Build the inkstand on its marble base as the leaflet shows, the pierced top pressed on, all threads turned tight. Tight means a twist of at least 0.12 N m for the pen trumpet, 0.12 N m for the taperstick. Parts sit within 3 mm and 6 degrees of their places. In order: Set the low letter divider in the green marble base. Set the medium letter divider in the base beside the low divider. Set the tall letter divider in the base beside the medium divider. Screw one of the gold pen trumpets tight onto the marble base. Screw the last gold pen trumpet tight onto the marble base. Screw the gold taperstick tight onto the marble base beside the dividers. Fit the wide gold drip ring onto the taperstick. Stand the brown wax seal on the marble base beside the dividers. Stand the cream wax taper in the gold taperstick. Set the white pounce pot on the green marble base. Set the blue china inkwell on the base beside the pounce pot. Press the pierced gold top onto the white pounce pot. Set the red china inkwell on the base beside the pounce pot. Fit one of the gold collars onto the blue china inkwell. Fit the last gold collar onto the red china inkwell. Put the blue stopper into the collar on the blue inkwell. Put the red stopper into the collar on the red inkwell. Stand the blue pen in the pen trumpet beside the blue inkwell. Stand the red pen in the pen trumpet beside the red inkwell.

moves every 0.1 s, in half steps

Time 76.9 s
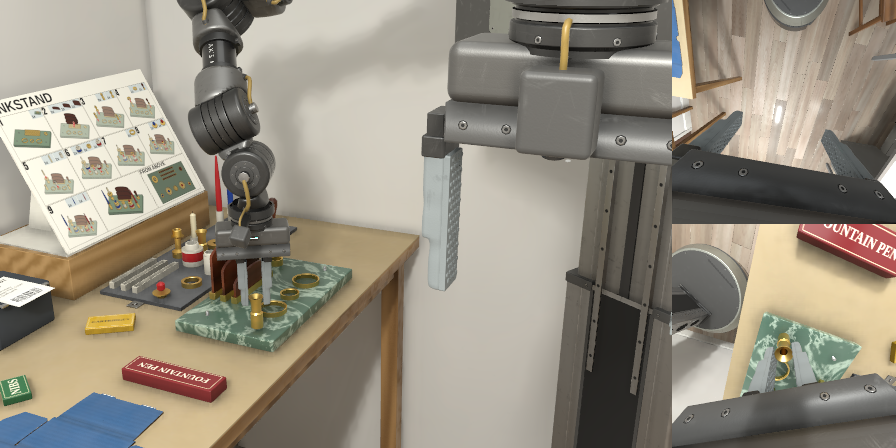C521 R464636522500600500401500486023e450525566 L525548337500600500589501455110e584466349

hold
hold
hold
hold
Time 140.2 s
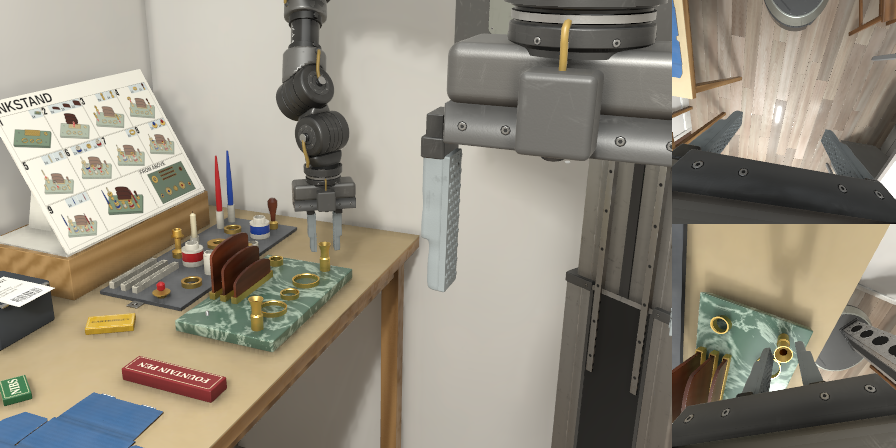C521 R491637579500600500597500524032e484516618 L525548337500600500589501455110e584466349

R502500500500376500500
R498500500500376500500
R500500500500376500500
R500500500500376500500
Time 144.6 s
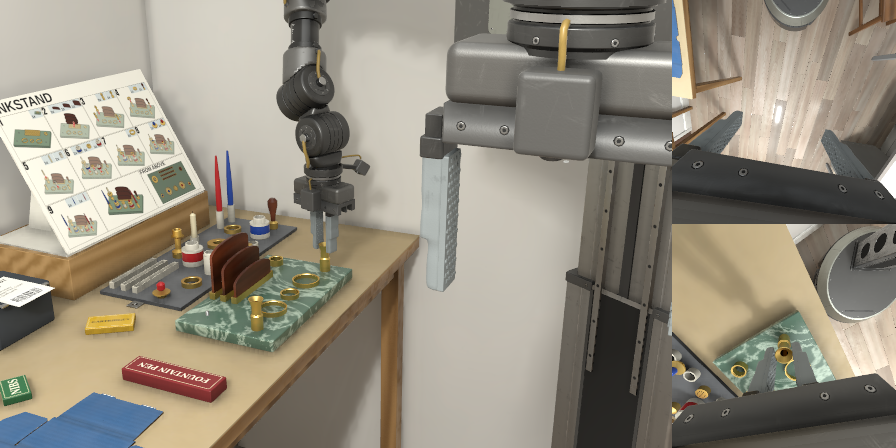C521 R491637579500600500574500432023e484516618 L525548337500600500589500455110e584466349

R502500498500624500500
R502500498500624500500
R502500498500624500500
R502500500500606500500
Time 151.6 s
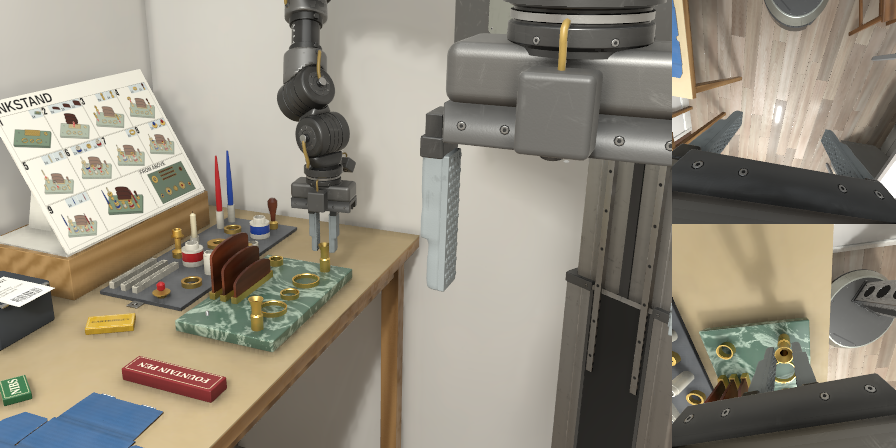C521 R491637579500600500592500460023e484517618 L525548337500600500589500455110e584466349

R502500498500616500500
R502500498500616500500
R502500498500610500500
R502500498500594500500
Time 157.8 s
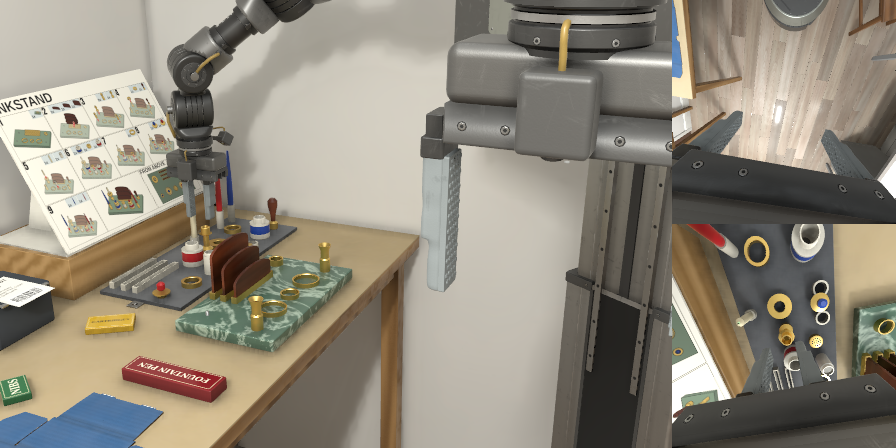C521 R429631611500600500593500464033e476521610 L525548337500600500589501455110e584466350

R513502504500478500500
R510500504
R506500501
hold
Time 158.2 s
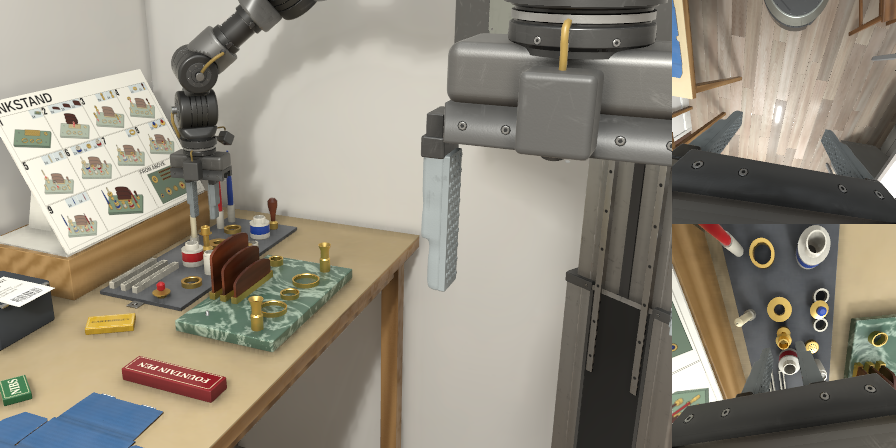C521 R430631611500600500596500471033e476520611 L525548337500600500589501455110e584466350

hold
hold
R498512500
R498528500
R500546498
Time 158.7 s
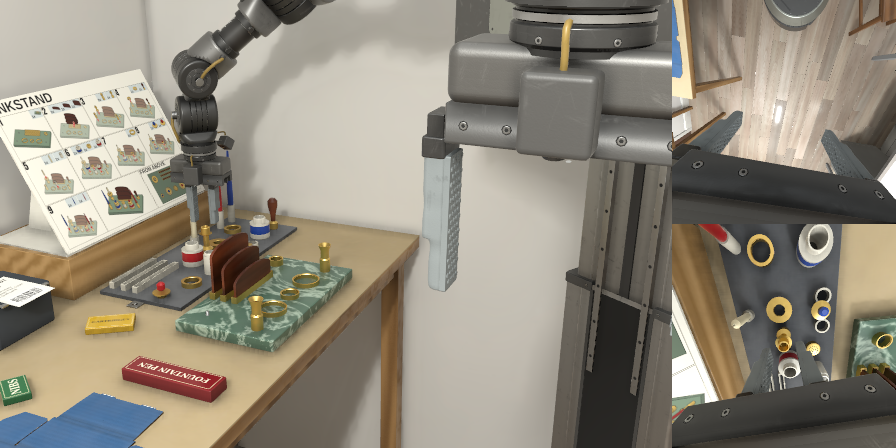C521 R430635611500600500596500470033e476522610 L525548337500600500589501455110e584466350

R500552500
R500544500
R500530500
R500514500
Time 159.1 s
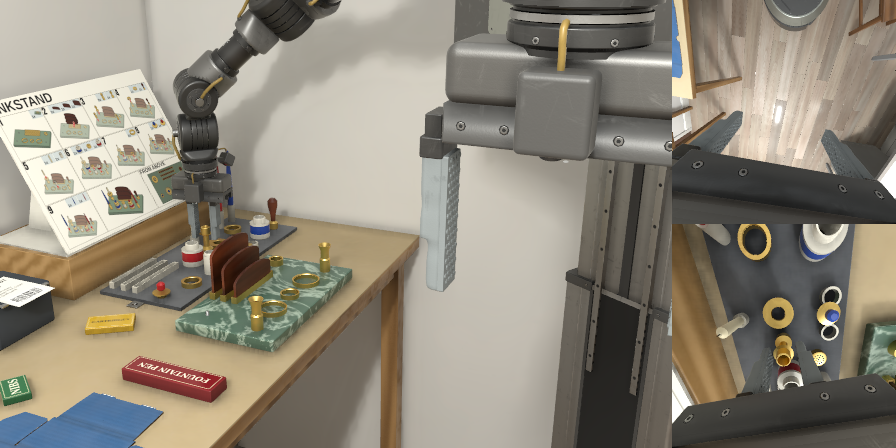C521 R430643611500600500596500471033e475529606 L525548337500600500589500455110e584466350

hold
hold
R500500498500498500486
hold
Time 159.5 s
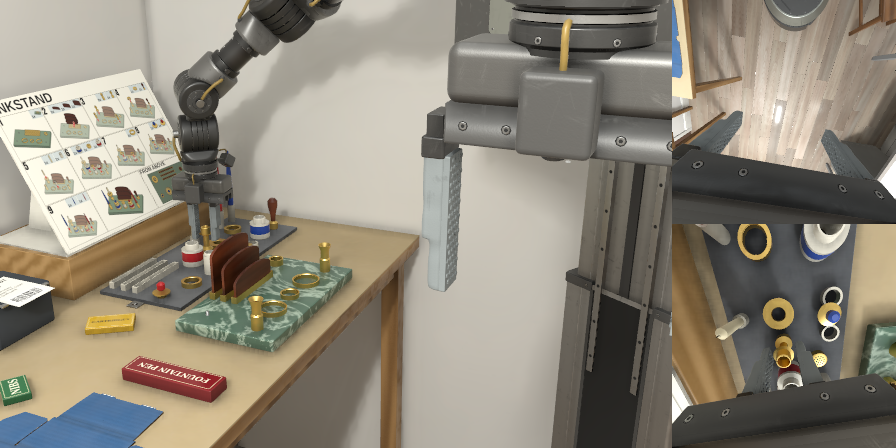C521 R430643611500600500596500471026e475530606 L525548337500600500589501455110e584466350

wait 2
R500498500
R500488500
R500472498500500500490
R502446488500496500500
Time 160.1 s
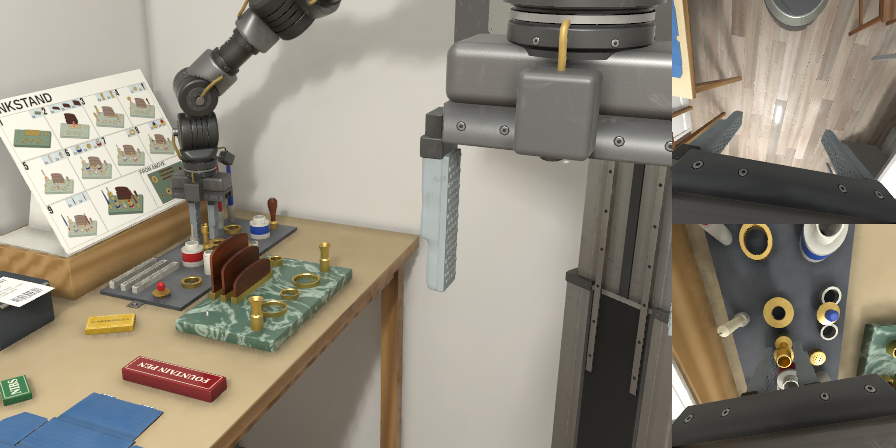C521 R430641611500600500596500471025e475528607 L525548337500600500589500455110e584466350

R505426472500490500500
R510422443500482500500
R512434417500476500500
R508458396498472500500
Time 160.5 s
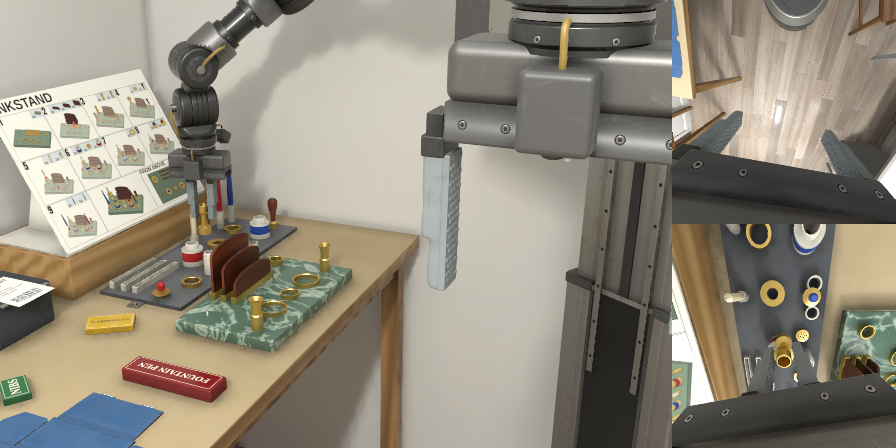C521 R432627601500600500598500482025e477517612 L525548337500600500589500455110e584466350

R503480387498472500500
R496498382498470500500e471522469
R492506383500470500500
R488510384500470500500
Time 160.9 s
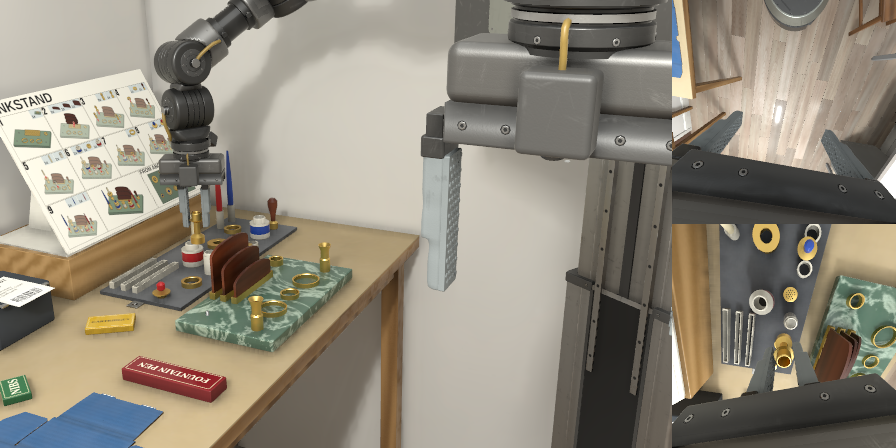C521 R431625579500600500600500501025e472520607 L525548337500600500589500455110e584466350

R488512382500470500500
R490510381500472500500
R498510382500472500500
R516512385500470500500
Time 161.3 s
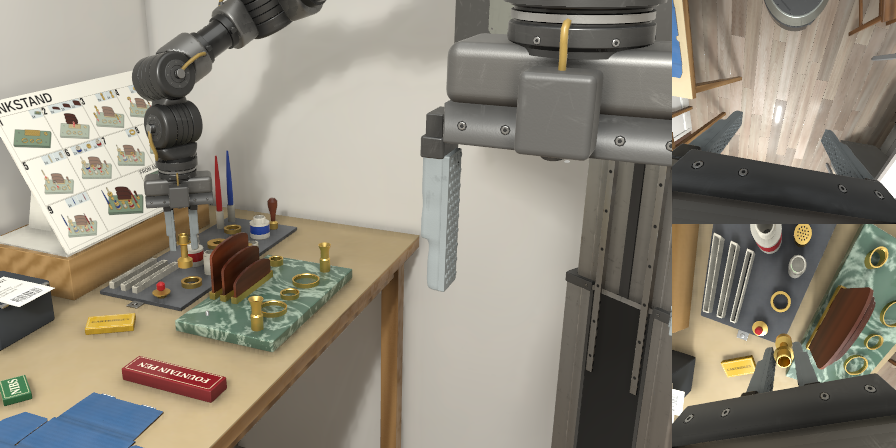C521 R430628556500600500598500521025e465528596 L525548337500600500589500455110e584466350

R533512392500470500500
R555514406500476500500
R564518424500482500500
R553526452
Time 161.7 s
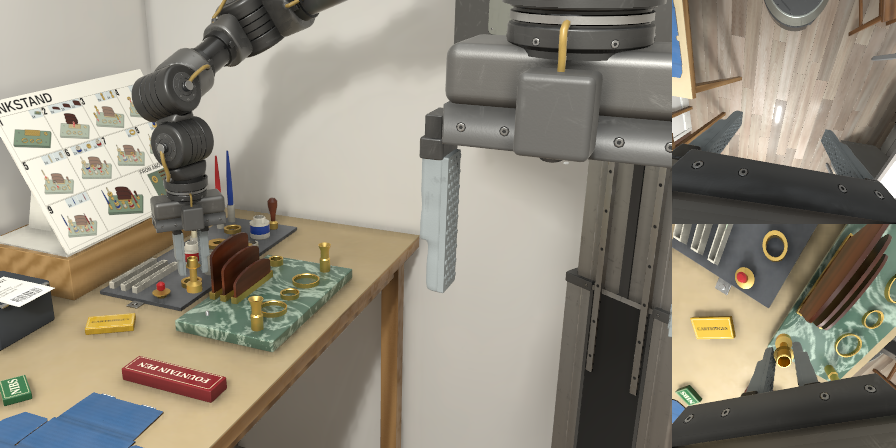C521 R439631537500600500593500537025e462535587 L525548336500600500589500455110e584466350

R531528475498488500500
R512522492498452500500e497504491
R504510499500410500500e493490495
R500500500500384500500
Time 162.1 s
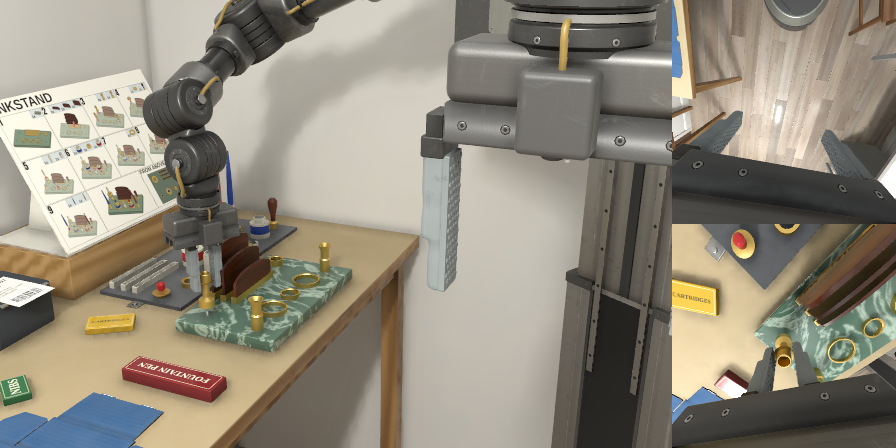C521 R443635534500600500583500556025e461536584 L525548337500600500589501455110e584466349

R500498500500378500500
R500498500500376500500
R500498500500376500500
R502498502500376500500
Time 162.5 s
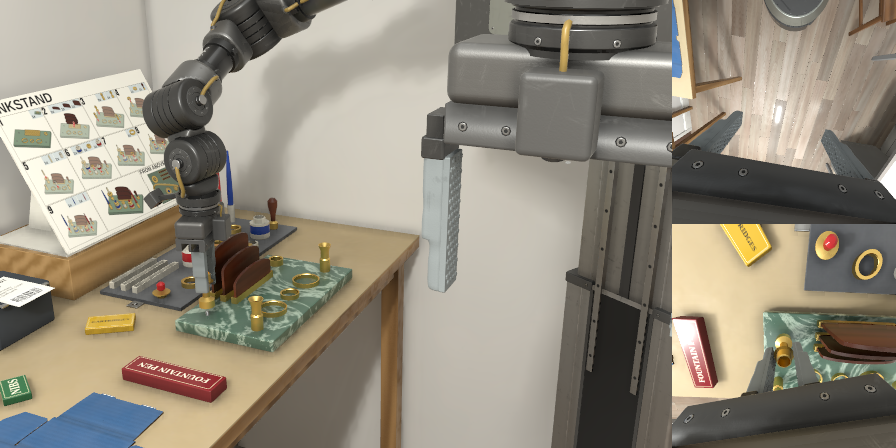C521 R443635534500600500506500600025e460534584 L525548336500600500589501455110e584466349

R500498502500376500500
R500498500500376500500
R500500500500384500500
R500500500500422500500
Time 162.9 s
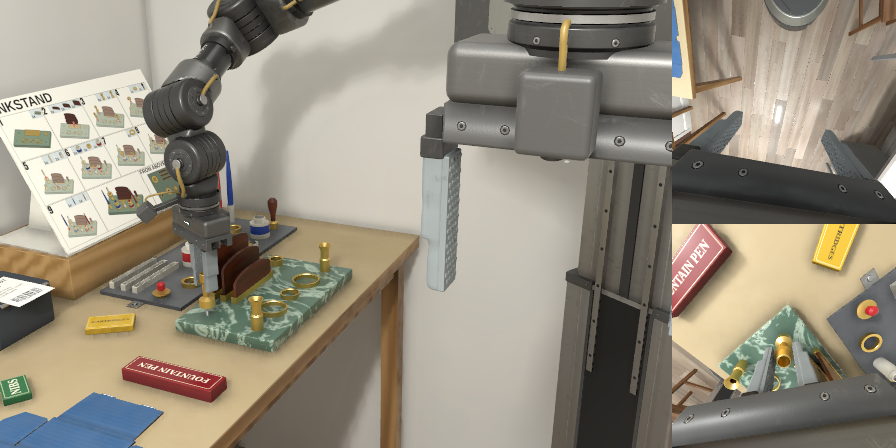C521 R443635534500600500431500572025e459533583 L525548337500600500589500455110e584466349

R500498500498466500500
hold
hold
hold
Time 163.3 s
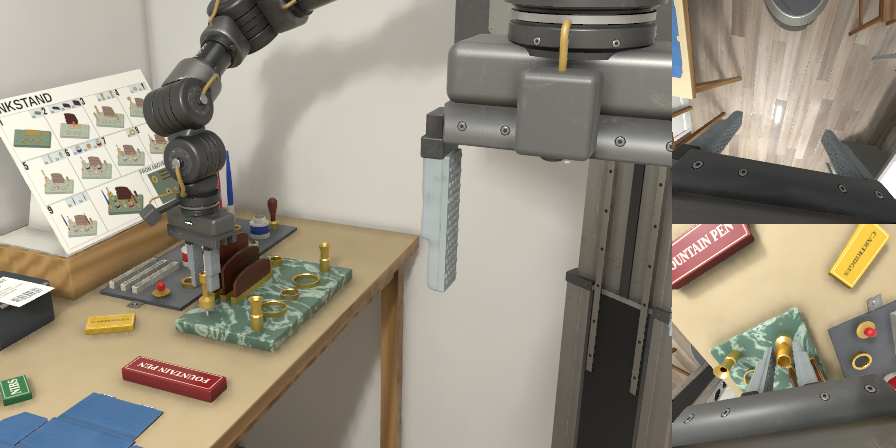C521 R443635534500600499421501561025e459532583 L525548337500600500589501455110e584466349

R500508500502500500500e497498495
R500514502
R500516500
R500514500
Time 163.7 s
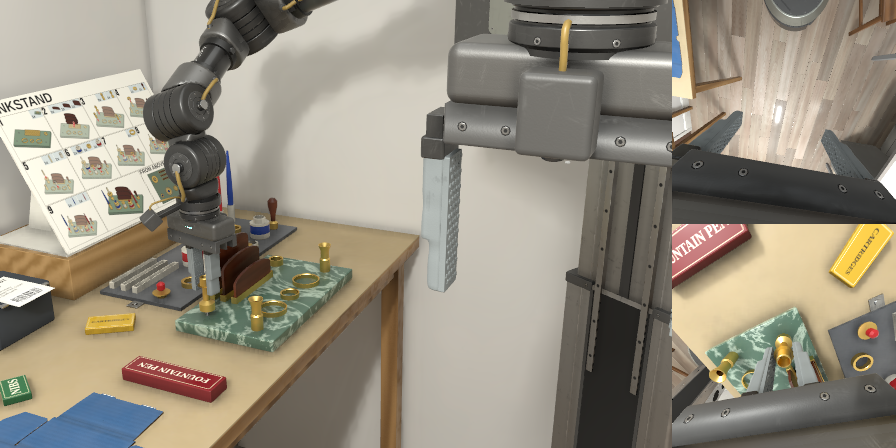C521 R443637534500600500421500561025e459533582 L525548336500600500589501455110e584466349

R500512498
hold
hold
hold
hold
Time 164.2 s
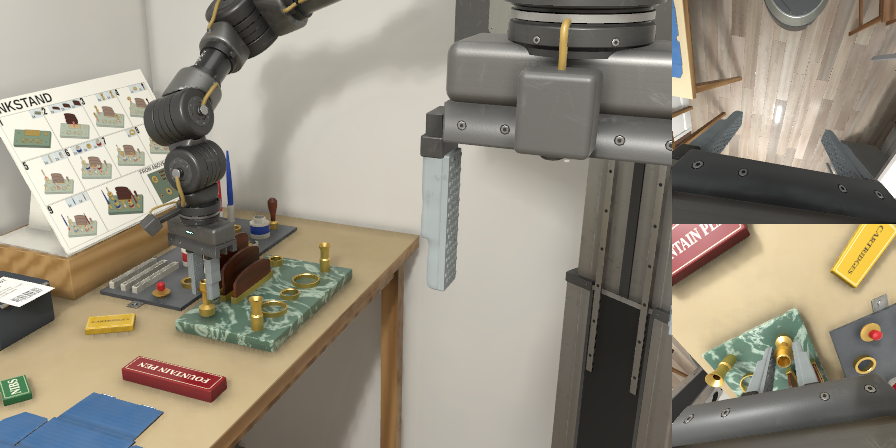C521 R443638534500600500421500561025e459534581 L525548337500600500589500455110e584466349

R502502498498546500500
R502502498500592500500
R502500498500620500500
R502500498500622500500
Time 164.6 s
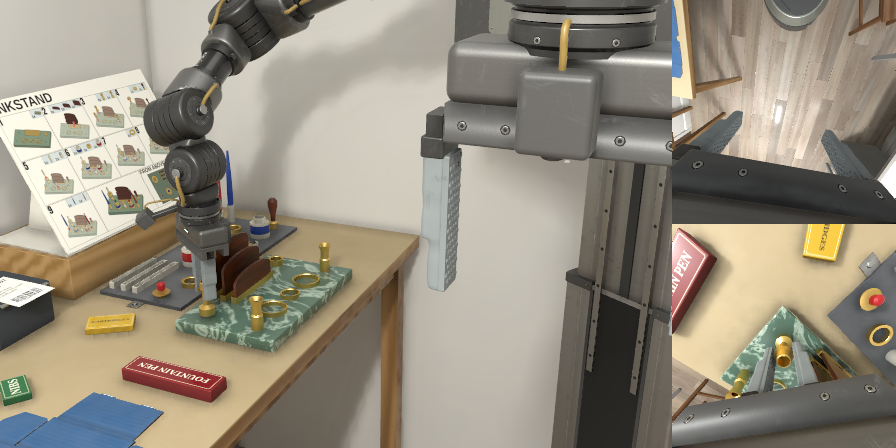C521 R443638534500600500458500591025e460535582 L525548337500600500589500455110e584466349

R502500498500626500500
R502500498500626500500
R502500498500624500500e506510503
R502500498500624500500
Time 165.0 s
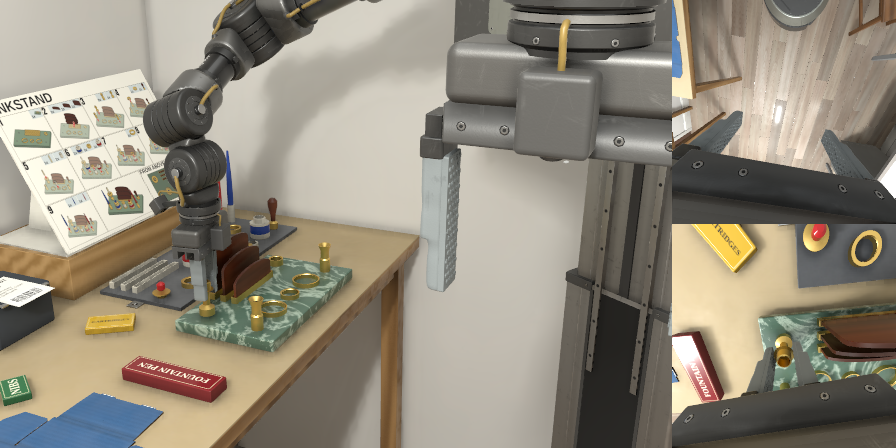C521 R443638534500600500530500596025e461538583 L525548337500600500589500455110e584466349

R502500500500624500500
R502500500500624500500
R502500500500624500500
R502500500500624500500
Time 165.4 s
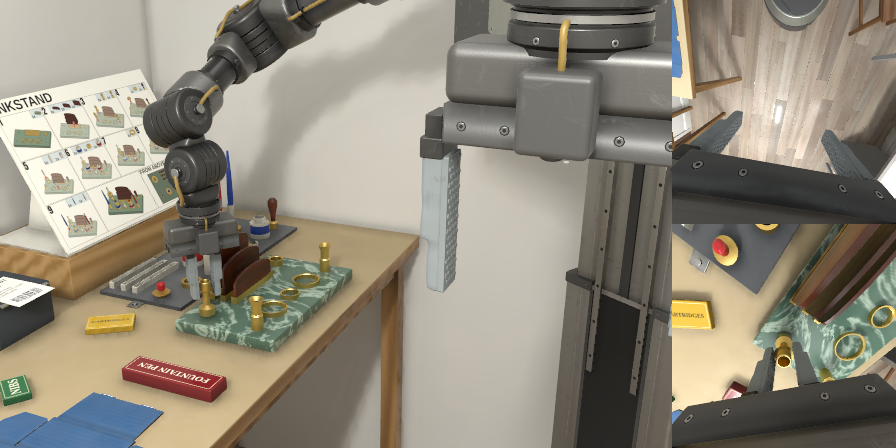C521 R443639534500600500594500533025e463540584 L525548336500600500589500455110e584466350

R502500500500624500500
R502500500500626500500e506510501
R502500500500626500500
R502500500500624500500
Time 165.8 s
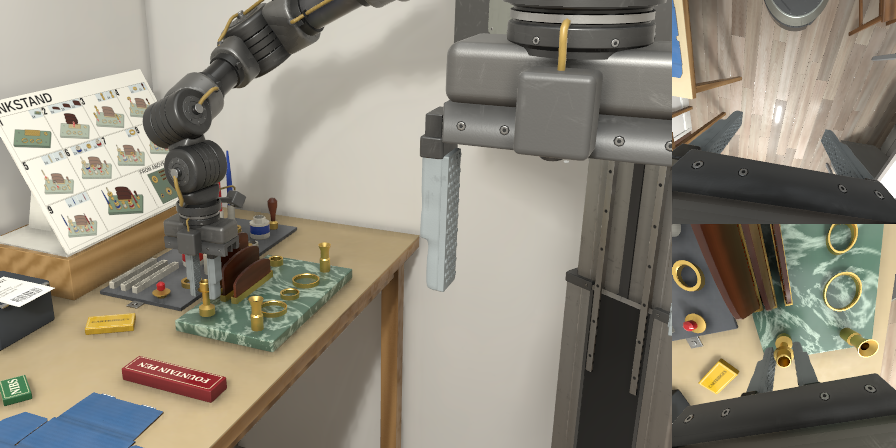C521 R442639534500600500588500452025e464542584 L525548337500600500589500455110e584466350

R502500500500624500500
R502500500500624500500
R502500498500624500500
R504500499500616500500
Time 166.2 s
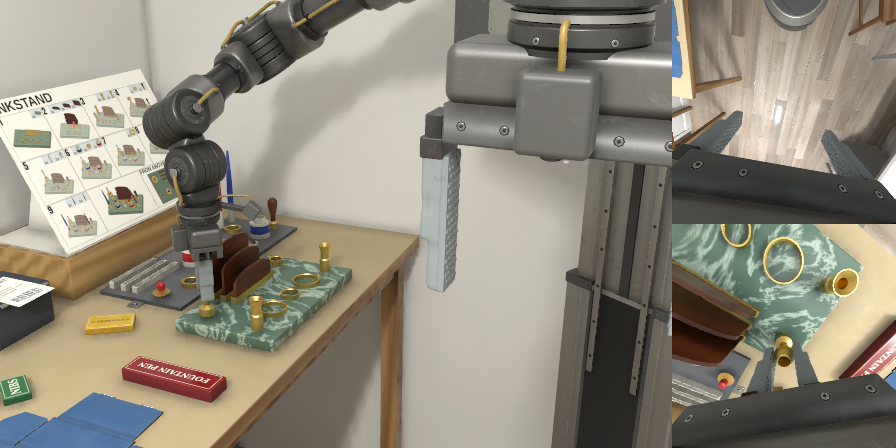C521 R442639534500600500523500403025e466546585 L525548337500600500589500455110e584466350

R504500499500578500500
hold
hold
hold
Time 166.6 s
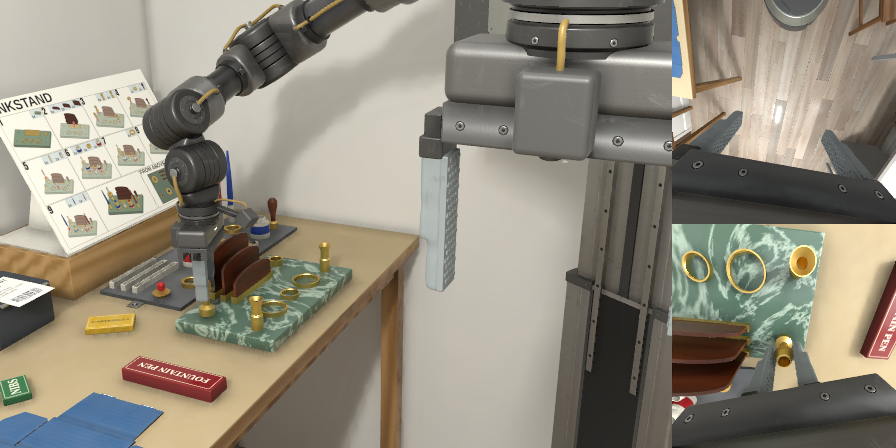C521 R442639534500600500489500401025e467547585 L525548337500600500589500455110e584466350

R502498500500500500500
hold
hold
hold
R502498500500500500500
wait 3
R502498500500500500510
R502498500500498500509
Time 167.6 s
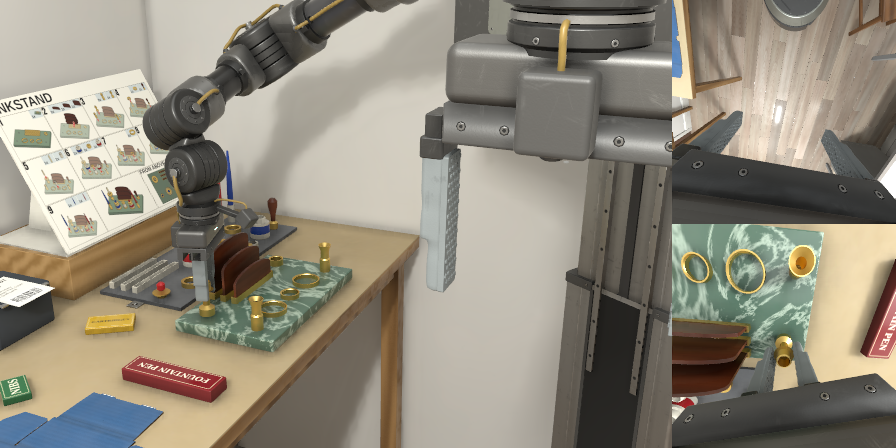C521 R443639534500600500488500401029e467547585 L525548337500600500589500455110e584466350

hold
R498500500
hold
R500502500500472500500
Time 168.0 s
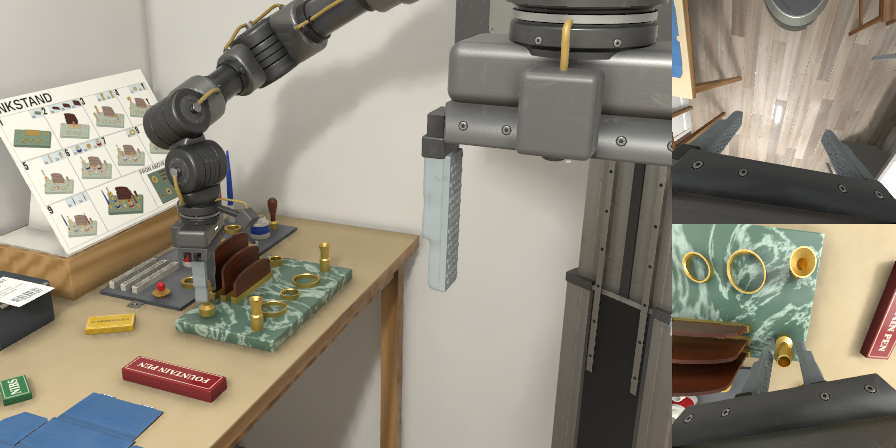C521 R443638534500600500489500401034e467547585 L525548337500600500589501455110e584466350

R502500500500428500500
R502500500500394500500
R502500500500380500500
R500500498500380500500
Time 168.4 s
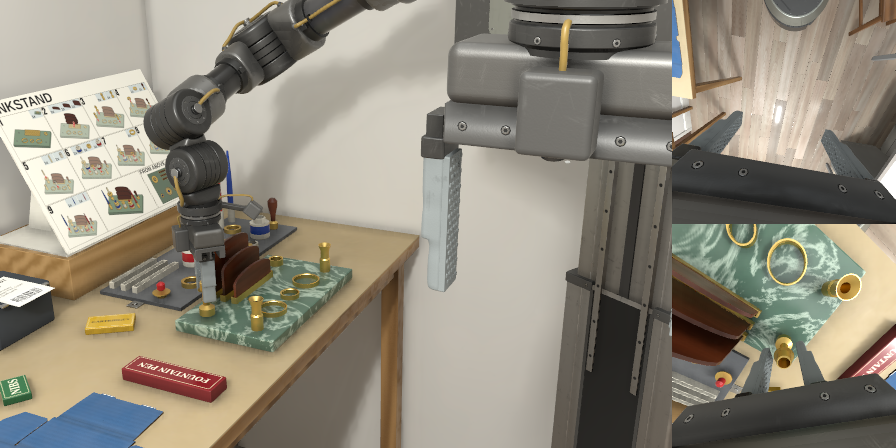C521 R443639534500600500547500412034e466545585 L525548337500600500589501455110e584466350

R500500498500378500500
R500500500500378500500
R500500500500380500500
R500498500500380500500
